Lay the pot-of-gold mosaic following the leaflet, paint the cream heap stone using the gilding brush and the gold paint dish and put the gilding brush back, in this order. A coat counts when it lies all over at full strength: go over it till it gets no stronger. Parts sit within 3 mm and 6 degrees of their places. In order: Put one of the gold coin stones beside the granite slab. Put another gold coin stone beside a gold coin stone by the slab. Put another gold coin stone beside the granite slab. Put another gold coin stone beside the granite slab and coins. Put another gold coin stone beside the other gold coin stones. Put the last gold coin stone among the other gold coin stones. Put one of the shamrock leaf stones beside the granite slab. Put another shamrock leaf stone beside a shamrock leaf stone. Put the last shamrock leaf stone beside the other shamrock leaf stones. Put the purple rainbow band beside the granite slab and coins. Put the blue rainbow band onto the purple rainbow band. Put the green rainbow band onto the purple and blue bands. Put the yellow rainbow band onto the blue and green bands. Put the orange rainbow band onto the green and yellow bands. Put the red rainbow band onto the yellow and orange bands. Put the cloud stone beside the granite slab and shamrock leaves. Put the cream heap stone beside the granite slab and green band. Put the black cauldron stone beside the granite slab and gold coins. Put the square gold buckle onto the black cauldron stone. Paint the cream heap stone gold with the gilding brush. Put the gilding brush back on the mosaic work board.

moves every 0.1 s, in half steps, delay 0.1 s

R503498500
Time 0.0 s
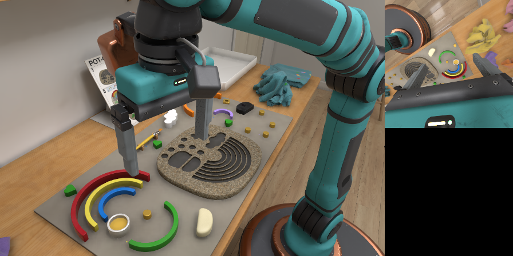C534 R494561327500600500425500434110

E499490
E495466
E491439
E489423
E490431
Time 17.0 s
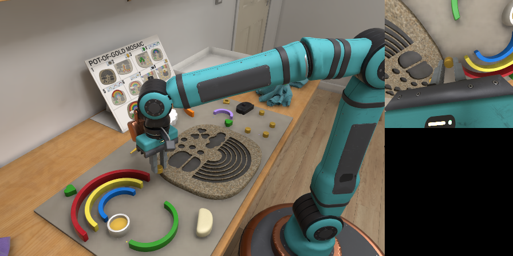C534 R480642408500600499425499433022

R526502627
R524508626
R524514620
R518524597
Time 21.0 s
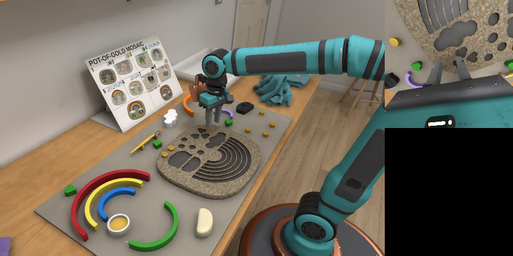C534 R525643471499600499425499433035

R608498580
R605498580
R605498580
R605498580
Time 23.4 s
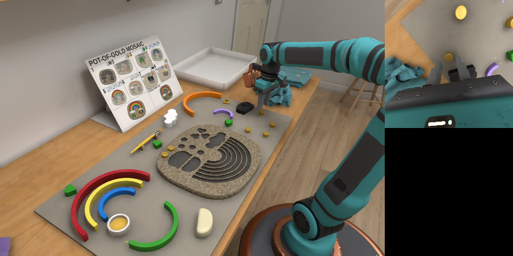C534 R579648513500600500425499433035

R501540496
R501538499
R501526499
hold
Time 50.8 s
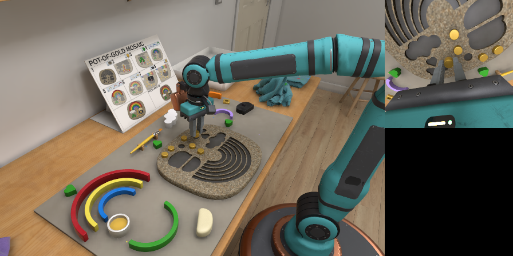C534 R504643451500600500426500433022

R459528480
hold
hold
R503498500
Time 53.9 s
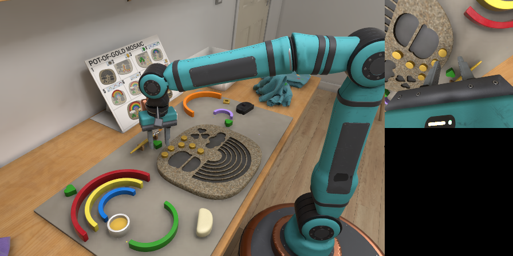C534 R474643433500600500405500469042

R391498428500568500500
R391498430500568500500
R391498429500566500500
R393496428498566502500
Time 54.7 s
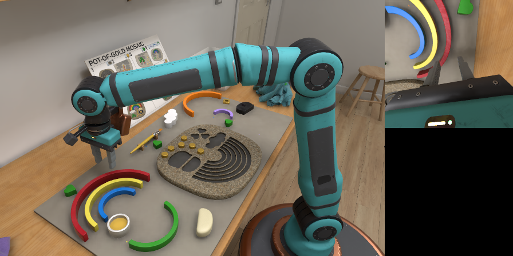C534 R436643409500600501412499548042

R420504448498566501500
R425508448500550500500
R435516456500530500500
R451522466
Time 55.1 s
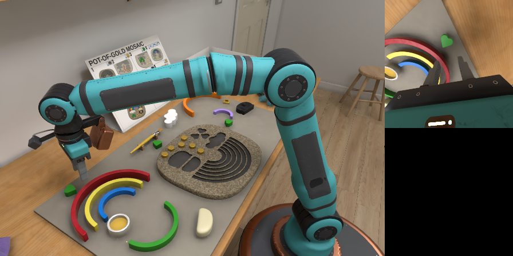C534 R421644399500600501437499578042

R473518480
hold
hold
hold
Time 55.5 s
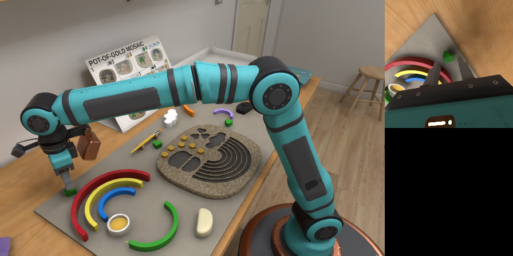C534 R414648395500600501442499582042

hold
hold
R502496501
R502494501
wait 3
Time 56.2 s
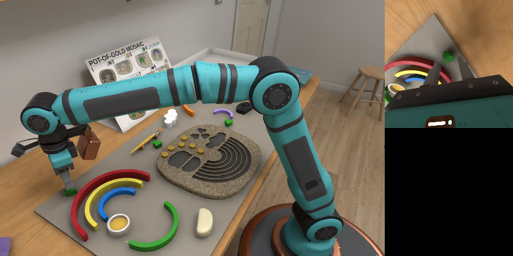C534 R414647395500600501442499582042

R503514500
R504530501
R504542501
R503538500
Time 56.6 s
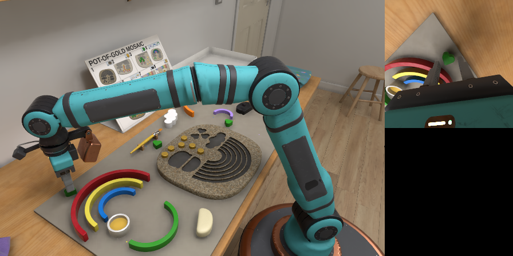C534 R414651395500600501442500582042

R503524500
hold
R503500500
hold
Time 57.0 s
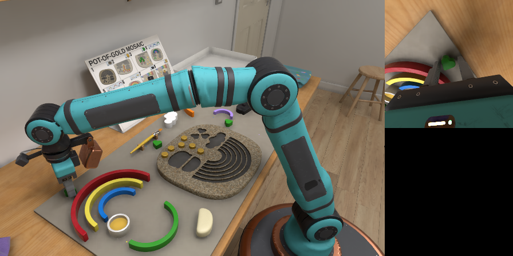C534 R414655395500600501442499582042

R503498500500500500460
R503496500500500500460
R503496500500500500463
hold
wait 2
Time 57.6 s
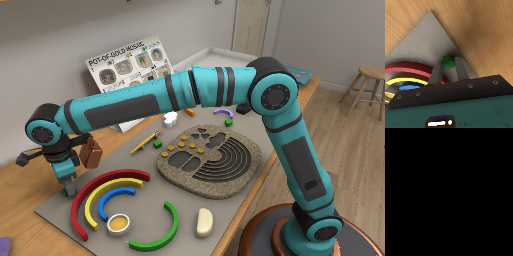C534 R414655395500600501442500582029

R502474501
R508450506
R539436525499496502500
R572440546499490502500
R582458551500466500500
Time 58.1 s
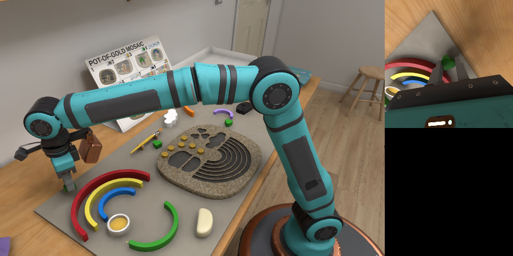C534 R415649396500600501442500581029

R572474544502442501500
R564490539503424500500
R572494546500418500500
R590494559500418500500
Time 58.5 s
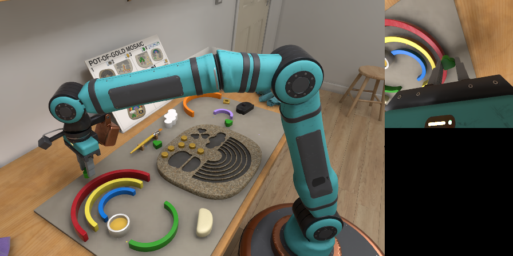C534 R428644404499600501421499562029

R603494566500418500500
R611496571500418500500
R614496572502418499500
R614496573502416500500
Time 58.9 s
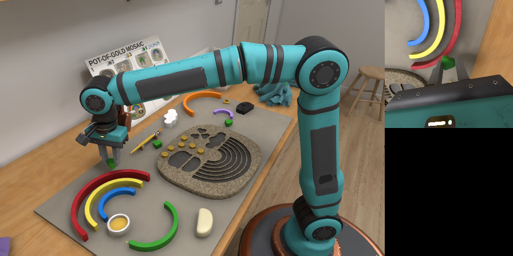C534 R444644415499600500401499517029

R614496572502416500500
R613496573500416500500
R614496573500418500500
R615496573500418500500
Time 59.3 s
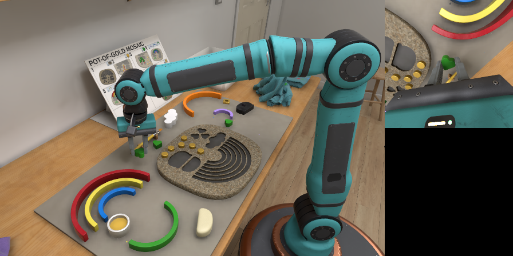C534 R463644427499600499405499468029

R615496574502418501500
R614498574502418501500
R613498574502418501500
R609498571501416499500
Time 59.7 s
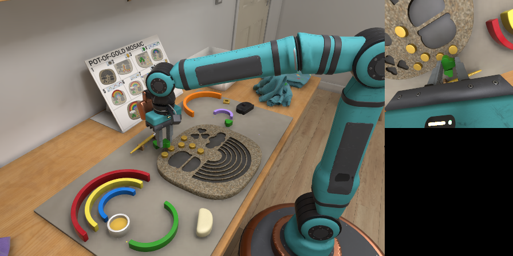C534 R483644440499600499432499427029

R602496567502416499500
R585498556502416499500
R571498545502420499500
R566502541502432500500
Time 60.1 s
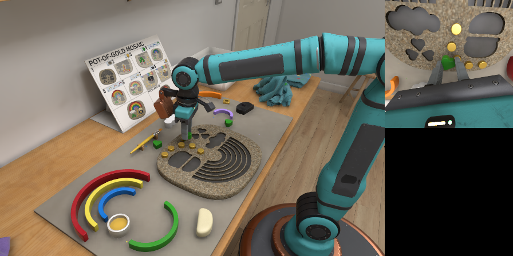C534 R500644452499600499476499403029

R568504544500448500500
R567512543500470500500
R556518535
R536516522
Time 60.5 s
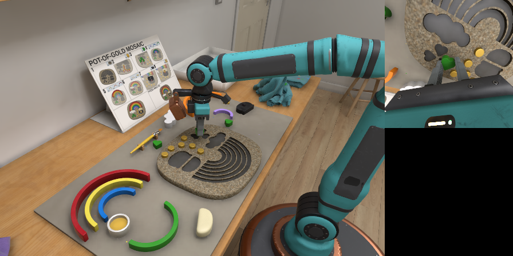C534 R512645459500600499510499401029

hold
hold
hold
hold
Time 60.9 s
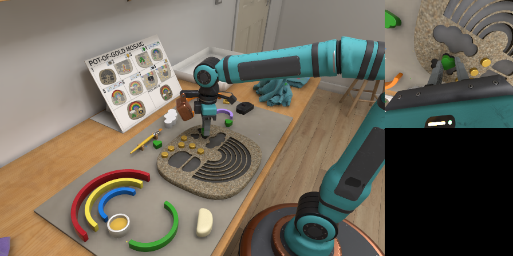C534 R516647462500600499511499401029

hold
hold
R500498498
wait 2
R502502498
R502506498
R502510498
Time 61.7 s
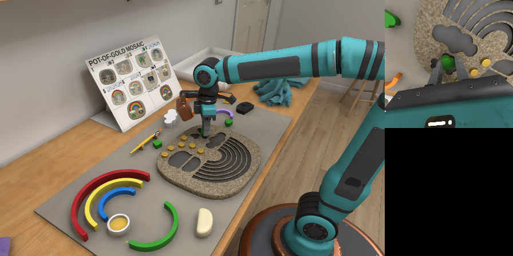C534 R516648462500600499511499401029

R502514500
R502516500
R502516500
hold
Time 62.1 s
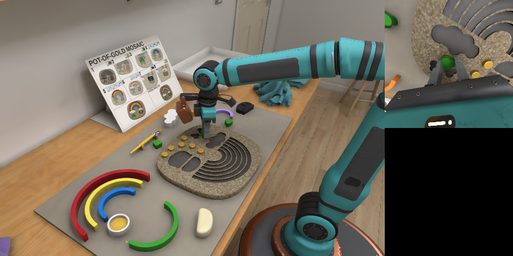C534 R516650462500600499511499401029

hold
R500498498
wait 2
R502498500500500500510
R502498500500500500507
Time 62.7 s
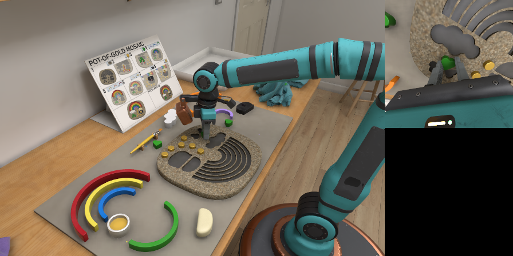C534 R516651462500600499511499401030

hold
hold
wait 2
R502476498
R506456505500504500500
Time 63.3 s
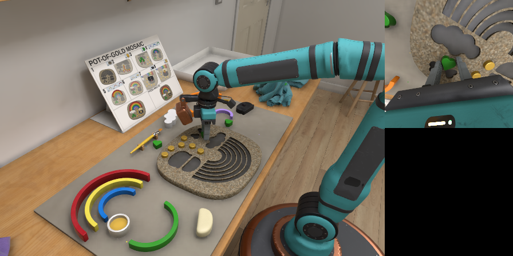C534 R516651462500600499511499401036

R531450532500520500500
R561464565500540500500
R583482591500562500500
R588492597500574500506
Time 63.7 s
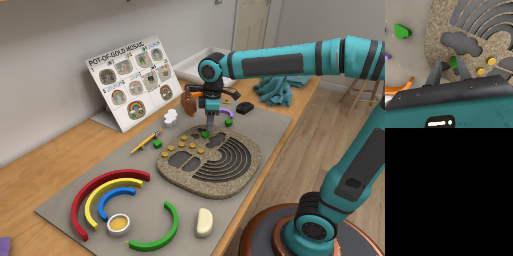C534 R522644469500600499497499400036

R584500594500580500500
R576504583502576500500
R562512568502554499500
R550518552
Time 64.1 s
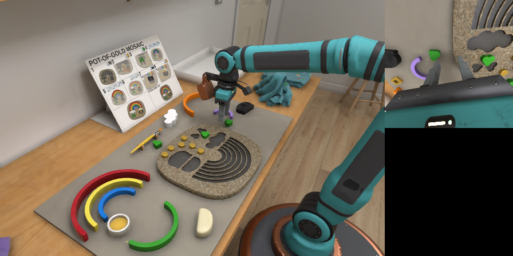C534 R535644484499600499454498411042

R532518532
hold
hold
hold
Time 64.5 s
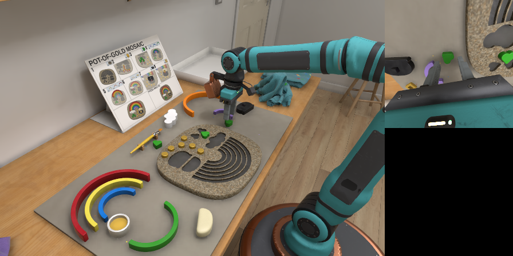C534 R540647490499600499447498415042

R502514499
R502530499
R502542499
R502542499
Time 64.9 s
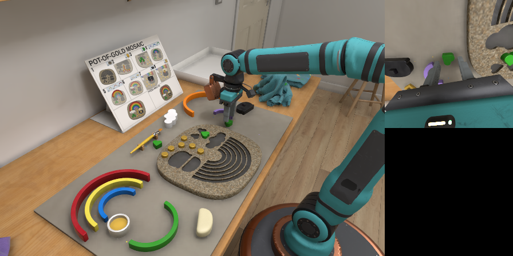C534 R540650490499600499448499415042

R500526500500498500500
R502512499
hold
hold
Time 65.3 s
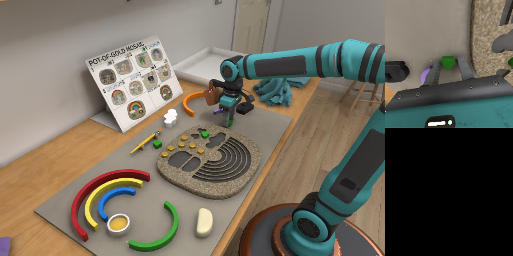C534 R540655490499600499448499414042

R501498497500500500460
R499498498500500500460
R500498500500500500470
R502498499
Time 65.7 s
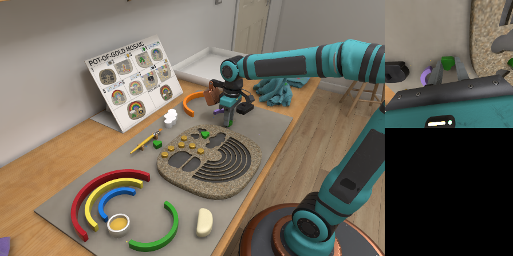C534 R540655490499600499448499414029

R502498499
hold
hold
R502476499
R501452497
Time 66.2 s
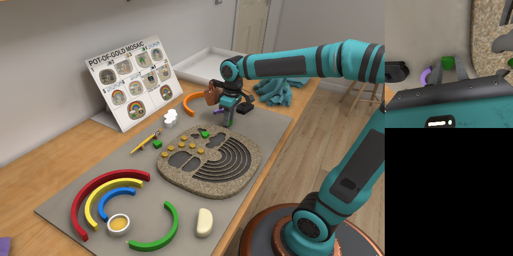C534 R540655490499600499448499414029

R488422488
R474408476500498500500
R451418457500484500500
R434438441500468500500
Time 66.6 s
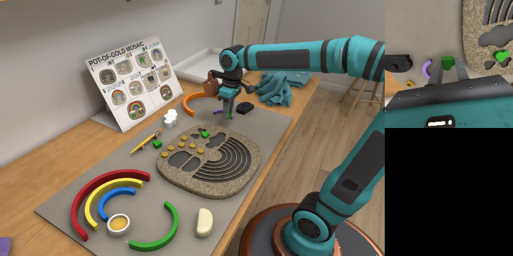C534 R538643488499600499449499414029

R420464429500454500500
R411482422500446500500
R408496419498440501500
R409510420498438501500
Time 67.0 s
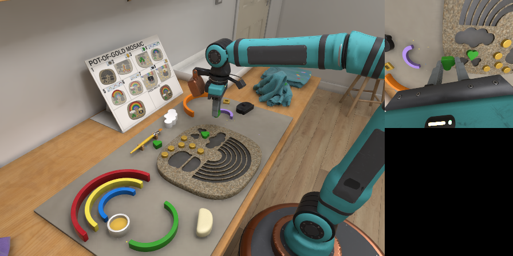C534 R524636476500600500473500404029

R413526425498450500500
R425542433498464502500
R446552451498482502500
R470554470
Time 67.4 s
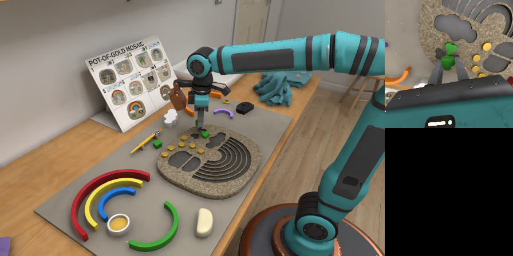C534 R509641464501600500502500400029

R488536488
R498518496
hold
hold
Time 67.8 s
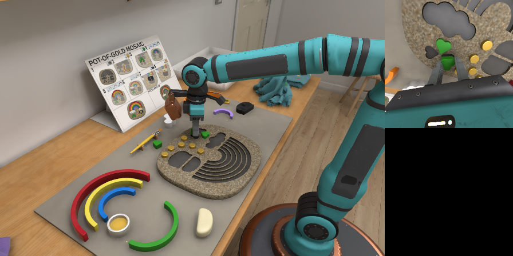C534 R506647461500600499503499400029

hold
R502502500
R502506500
R502510500
R502514500
R502514500
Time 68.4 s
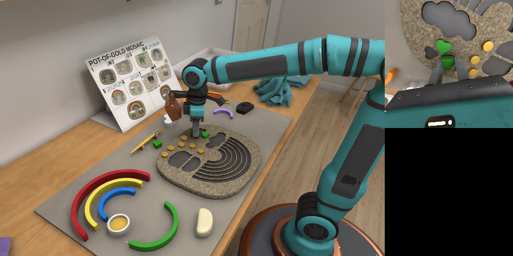C534 R507648461500600499503499400029

R502514500
R502508500
R502504500
hold
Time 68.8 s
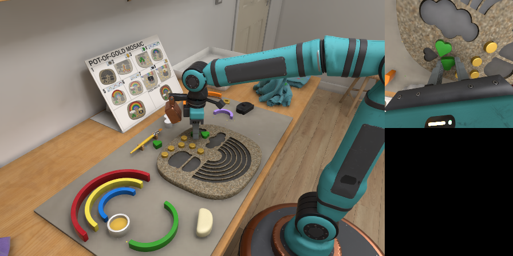C534 R507651461500600499503499400029

hold
R502498498500500500510
R502498498500500500507
hold
R502498500
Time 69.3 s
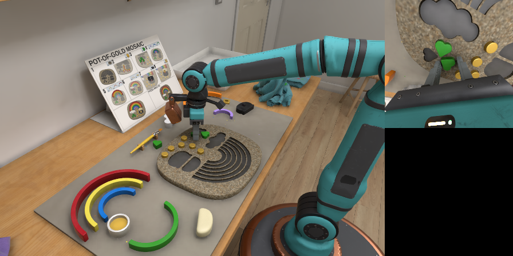C534 R507651461500600499503499400036

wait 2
R502478500
R496460498500502500500
R472454491500514500500
R444466484500530500500
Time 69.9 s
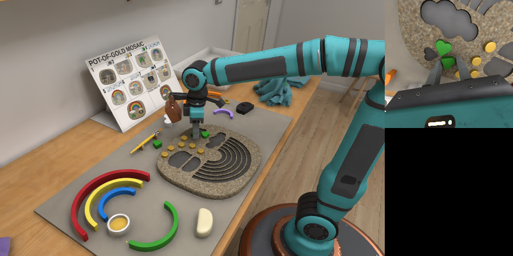C534 R506649461500600499503499400036

R430482481500548500500
R431490481500564500506
R433492479500572500500
R430496478500576500500
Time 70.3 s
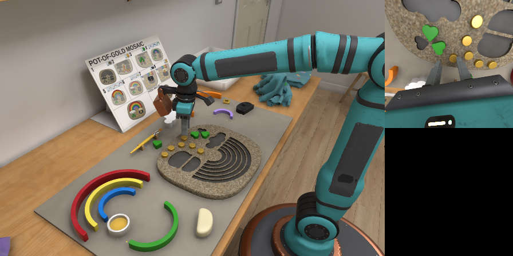C534 R496644459500600499479499402039

R428498480501576502500
R432500481501574502500
R440500483501570502500
R444504483498562501500
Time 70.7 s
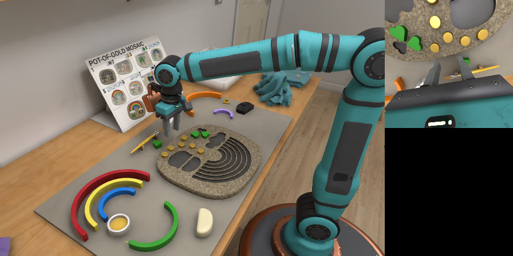C534 R484644455500600500438500421042

R449510485499542501500
R455516488
R472512491
hold
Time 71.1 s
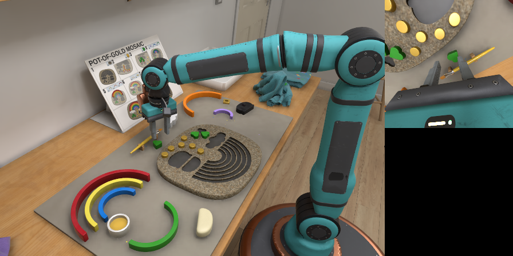C534 R474646453499600500418499443042

hold
hold
hold
R502514501
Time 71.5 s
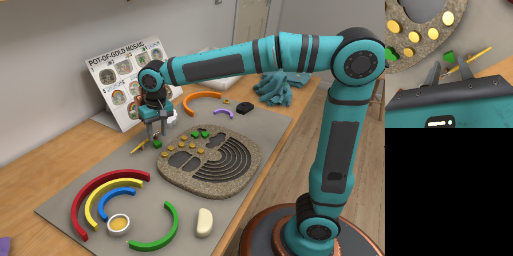C534 R472647452499600499418499442042

R503530500
R503542500
R503540500
R503526500
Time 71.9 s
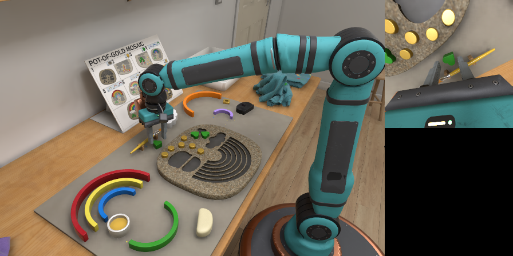C534 R472652452499600499418499442042

hold
hold
hold
R502496501500500500460
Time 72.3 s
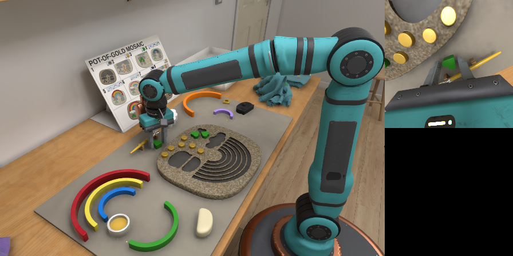C534 R472655452499600499418499442042

R502498501500500500460
R502498501500500500461
R503498500
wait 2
R503474500
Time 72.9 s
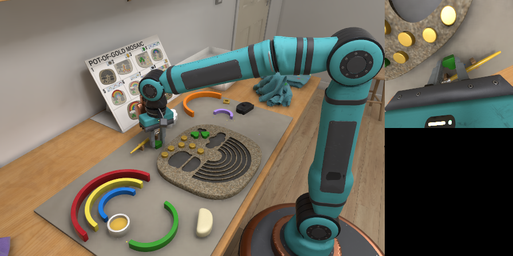C534 R472655452499600499418499442029

R508452503
R536432515500502500500
R569430531500506500500
R598444545500514500500
